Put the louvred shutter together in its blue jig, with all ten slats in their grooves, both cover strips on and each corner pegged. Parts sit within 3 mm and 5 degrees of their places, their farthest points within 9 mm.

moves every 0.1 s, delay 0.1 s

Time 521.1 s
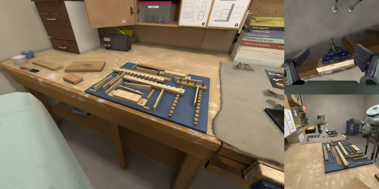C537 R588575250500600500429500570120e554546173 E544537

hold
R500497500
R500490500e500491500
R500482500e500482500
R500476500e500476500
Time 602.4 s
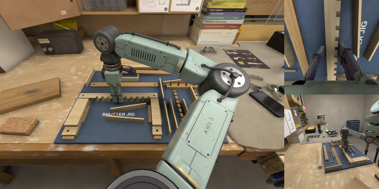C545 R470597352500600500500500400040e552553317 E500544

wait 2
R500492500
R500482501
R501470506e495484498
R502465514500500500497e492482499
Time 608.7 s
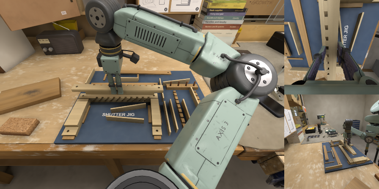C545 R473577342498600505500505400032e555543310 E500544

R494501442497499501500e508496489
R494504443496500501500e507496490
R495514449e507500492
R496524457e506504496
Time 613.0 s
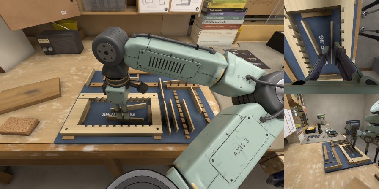C545 R480590321500600500490500401014e566548300 E500544

hold
R499506500
R499512500
R500515501
R500512501
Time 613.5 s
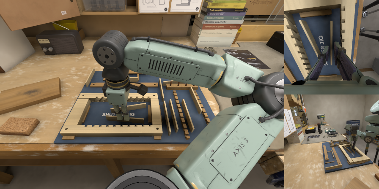C545 R480592321500600500490500401014e566549300 E500544

R500508500
hold
hold
R500500500500500500486
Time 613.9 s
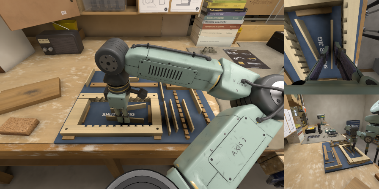C545 R480595322500600500490500400014e566550301 E500544

hold
hold
hold
hold
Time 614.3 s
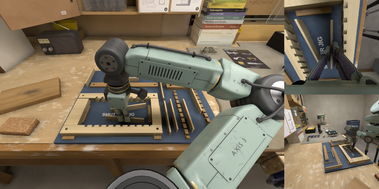C545 R480595322500600500490500400006e566550301 E500544

hold
hold
hold
R500491500500499500500
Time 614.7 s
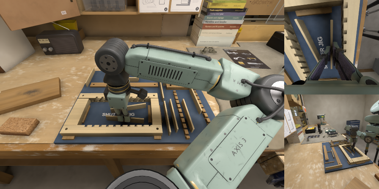C545 R480595322500600500490500400005e566550301 E500544

R499483500500496500500
R498480501500490500500
R496483502500484500500e495499507
R495487502499481500500e493501510
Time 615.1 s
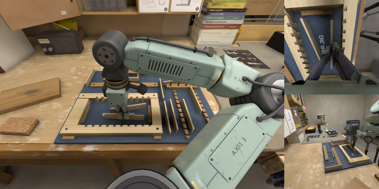C545 R480590322500600500496500400005e565549301 E500544

R495491502500480500500e493503510
R495495502500480500500e495495503
R495497502500480500500e496492500
R495497502500480500500e495497504
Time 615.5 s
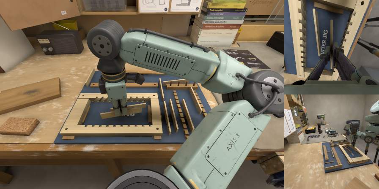C545 R478586322500600500524500403005e563549304 E500544

R495499502500480500500
R495500502500480500500e495504508
R495500501500480500500e497495501
R495500501500480500500e497495501
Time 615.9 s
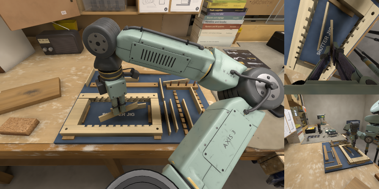C545 R476585323500600500551500414005e561550307 E500544

R495500502500480500500e496503506
R495500503501481501500e496504506
R494500502501480501500e497496501
R494500502501480501500e498496501
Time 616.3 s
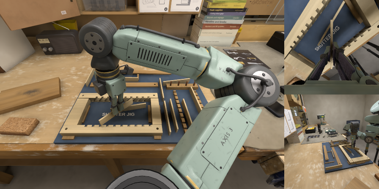C545 R474585324500600500573500432005e559549308 E500544

R494500502501480501500e497504505
R494500503501481503500e497512508
R493500502501480504500e500506503
R492499502502481505500e502500498
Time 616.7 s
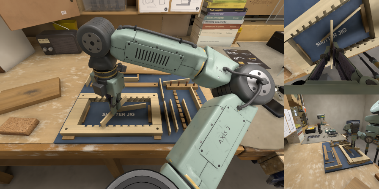C545 R471585325498600501589503455005e558550310 E500544

R492500503503481505500e502505500
R491500504502482508500e503517504
R490500504502483510500
R489500504501486513500
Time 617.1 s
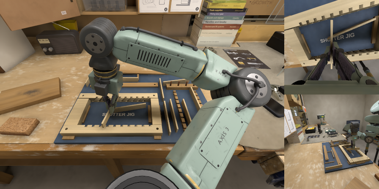C545 R468585326489599502598511481005e559553311 E500544

R488500503501488515500
R488500504501492517500
R487500504501496519500e510539496
R488499504500499520500
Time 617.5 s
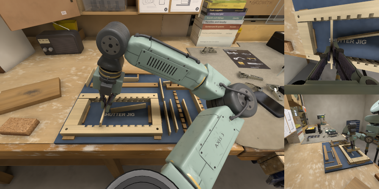C545 R463585328469595500595531499005e562567312 E500544

R488500504500500520500
R493500502500500513500e507525492
Re503506496
hold
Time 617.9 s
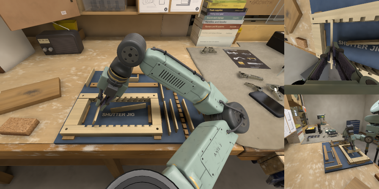C545 R458585329446584500584554500005e565582309 E500544

R500500501
R500500501
Re507486493
Re513471484
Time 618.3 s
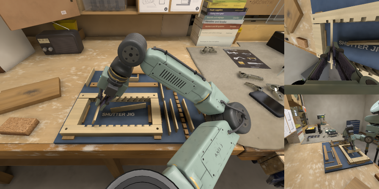C545 R458585329446584500584554500005e565581309 E500544

Re515462479
Re512461478
Re509461478
Re507463478
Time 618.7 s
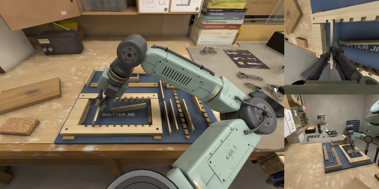C545 R458585329446584500584554500005e570568302 E500544

Re504462478
Re502473484
hold
hold
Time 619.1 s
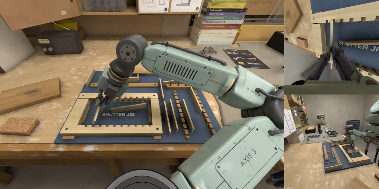C545 R458585329446584500584554500005e572554294 E500544

R498502501500500503500
R496503501500500507500
R494506502500500511500e508525497
R493507502500500513500e509528495
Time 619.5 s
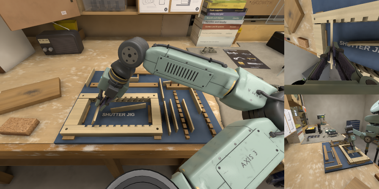C545 R458586329442582500582558500005e573556293 E500544

R493506502500500511500e508528497
R495504502500500509500e505523498
R497502501
R499501500
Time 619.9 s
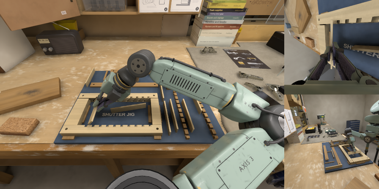C545 R455588330430572500572570500005e576567292 E500544

hold
hold
hold
R498503499
R495505499
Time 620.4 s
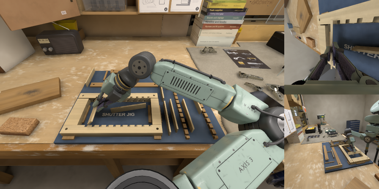C545 R455588330429571500571571500005e577568292 E500544

R494506500
R495504500
R497504500
R498504500
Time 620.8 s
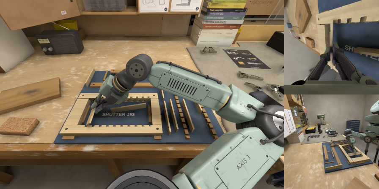C545 R453591330430571500571570500005e576568293 E500544

R498504501
R497504500500500500500
R495506500
R493508500
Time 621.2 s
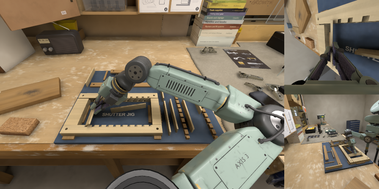C545 R451592330429571500571571500005e575569294 E500544

R491510500e496496506
R490511500e496494506
R491509500e496496506
R494507500
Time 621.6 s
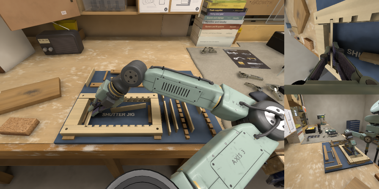C545 R448596330429571500571571500005e574568296 E500544

hold
R499501500
hold
hold
R500501500500500500510
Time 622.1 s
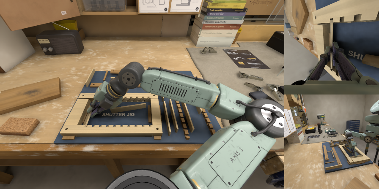C545 R446597330429571500571571500005e573568298 E500544

R500501500500500500505
hold
hold
hold
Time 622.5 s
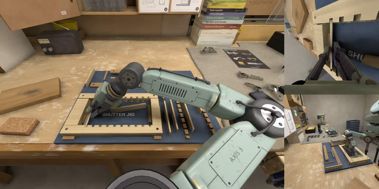C545 R446597330429571500571571500011e573568298 E500544

hold
R504495500
R509488500
R515479500500500498500
R520475499500500495503e504485489
R533480498500500490500e506479482
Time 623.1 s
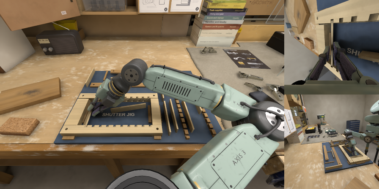C545 R450593330430571500571570500011e574568296 E500544

R545489496500500486500e509480475
R553496496500500484500e510484472
R555500496500500483500e509484471
R554501496499500483500e507484473
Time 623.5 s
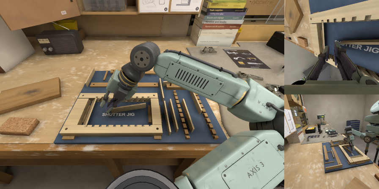C545 R466587329443582501582557500014e578560286 E500544

R555502496499500482500e505484474
R555501496499499482500e504485475
R556502496500499482500e503486475
R554501496500500482500e502486476
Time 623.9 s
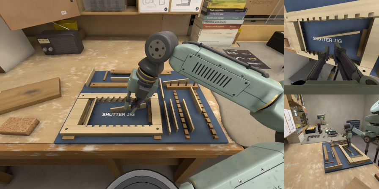C545 R489587327464593500593536500014e581554275 E500544

R554501496500500482500e501487477
R554502496499500482500e501489478
R551503497499500483500e500490480
R537505498500500488500e500494485
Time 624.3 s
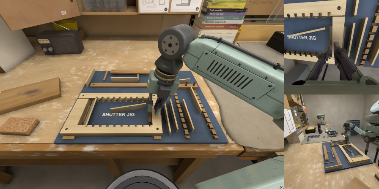C545 R511588325487599500599513500014e582550265 E500544

R524506499500500492500
R511505499
R504503500500500498500
hold
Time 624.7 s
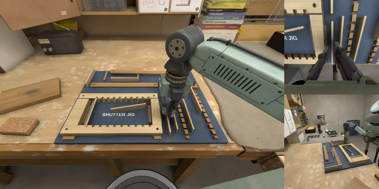C545 R522590325499600500600501500014e582549260 E500544

hold
R500506500
R500511500
R500514500
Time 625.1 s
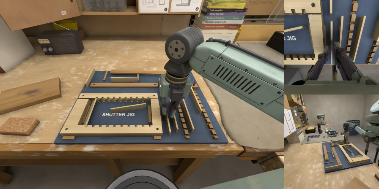C545 R522591325500600500600500500014e582549260 E500544

R499513500e501504499
R499509500
R500503500
hold
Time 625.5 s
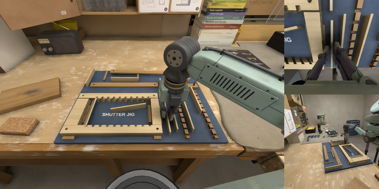C545 R522595325500600500600500500014e583551260 E500544

R500500500500500500486
R500500500
hold
hold
hold
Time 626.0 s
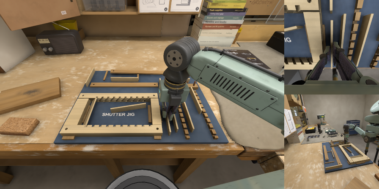C545 R522595325500600500600500500006e583551260 E500544

hold
hold
hold
R500492500
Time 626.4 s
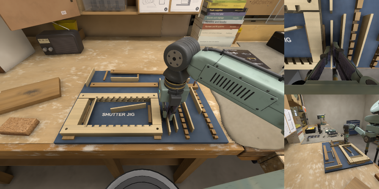C545 R522595325500600500600500500005e583551260 E500544

R497483501500500501500
R487472502500500505500e496490506
R474467503500500510500e495490511
R461474504500500514500e496496516
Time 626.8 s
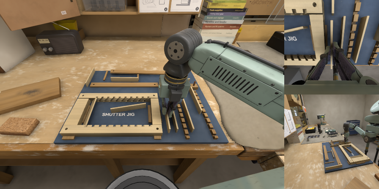C545 R520589325497600500600503500005e582549261 E500544

R452484504500500518500e498506521
R448494505500500520500e500514522
R446497505500500521500e501518522
R446500505500500521500e500521523
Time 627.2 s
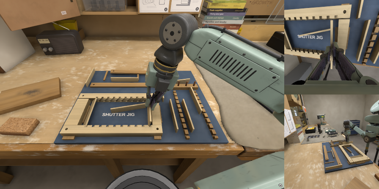C545 R502581327475597500597525500005e581550269 E500544

R447500505500500521500e500523523
R448501505500500521500e499524523
R447502505500500521500e498525523
R449508505500500520500e498529522
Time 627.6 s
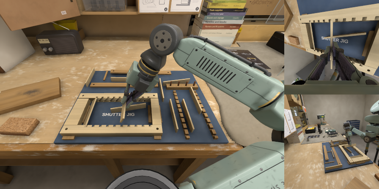C545 R480581329449586500586551500005e580558278 E500544

R454515504500500518500e497530520
R469518502500500512500
R485518501501500506500
R496512500
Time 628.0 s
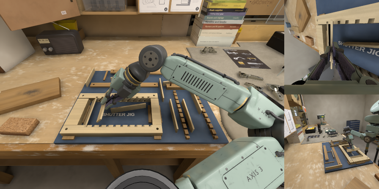C545 R462586330431572499572569500005e579568286 E500544

R499505500500501501500
hold
R500500500500500500500
R500500500
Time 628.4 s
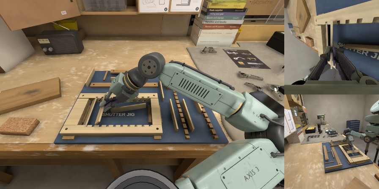C545 R461589331429571500571571500005e580571286 E500544

R498502500
R495505500
R494505499
R495504499
R497504500
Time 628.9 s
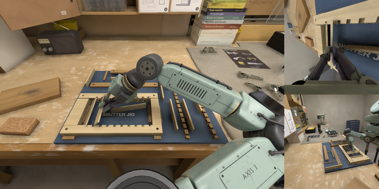C545 R460590330429571500571571500005e579571288 E500544

R498504500
R498504500e499496500
R497504500e499497501
R495506500e498497503
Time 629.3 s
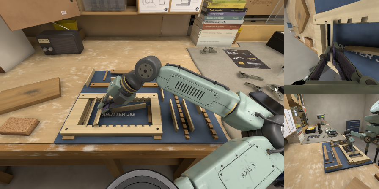C545 R458592330429570500570571500005e579571288 E500544

R493508500
R491510500
R490511500
R491509500
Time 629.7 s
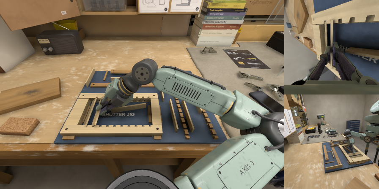C545 R456594330429570500570571500005e578571290 E500544

R494507500
hold
hold
hold
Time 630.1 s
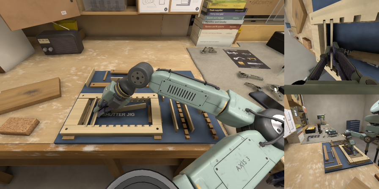C545 R453597330429570500570571500005e577571292 E500544

R500501500500500500510
R500501500500500500505
hold
hold
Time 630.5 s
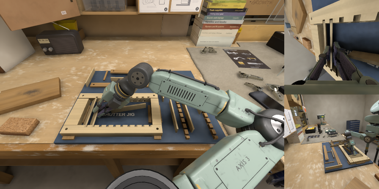C545 R453597330429570500570571500011e577571292 E500544

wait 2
R504494500
R509488500500500499500
R515479501500500498500e502489492
R520475502500500495503e503482490
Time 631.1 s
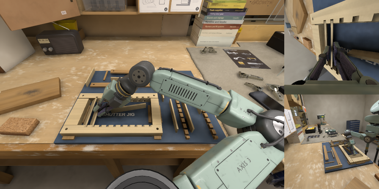C545 R455595330429571500571571500011e577571291 E500544

R533481504500500490500e504480486
R545490505500500486500e505482482
R552497506500500484500e505481479
R554500506499500483500e504481480
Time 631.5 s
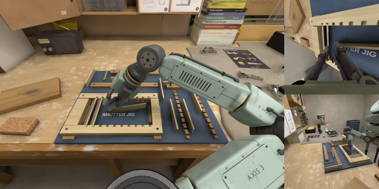C545 R468587332439579500579561500014e579563285 E500544

R554501507499499483500e503482482
R556501507500499482500e501482483
R556502507500500482500e501483483
R555501506500500482500e500483484
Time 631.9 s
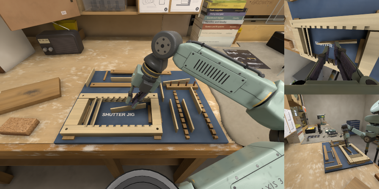C545 R490587334459591500591541501014e581556277 E500544

R554501506500500482500e499483485
R556501507500500482500e498484486
R554502507500500483500e498486487
R551504506500500483500e498488489
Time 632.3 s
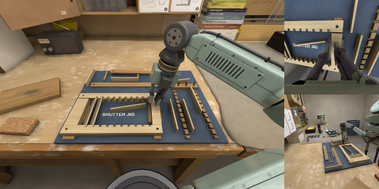C545 R512587337481598500598519500014e581550271 E500544

R538506504500500487500e499492492
R524506503500500491500e500496495
R512505502e500498498
hold
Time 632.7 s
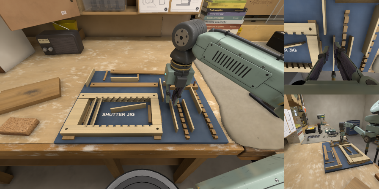C545 R528589338498600500600502501014e580547267 E500544

hold
hold
R499506501
R499511500
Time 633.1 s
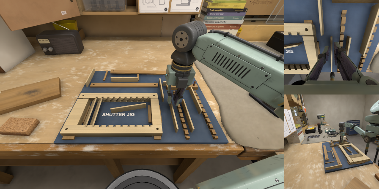C545 R529590339500600500600500500014e580547267 E500544

R500515500
R500513500
R500508500
hold
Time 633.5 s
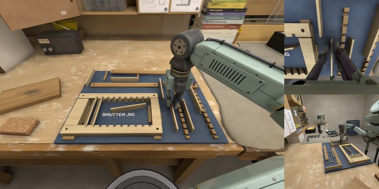C545 R529595339500600500600500501014e581550267 E500544

hold
R500500500500500500486
hold
hold
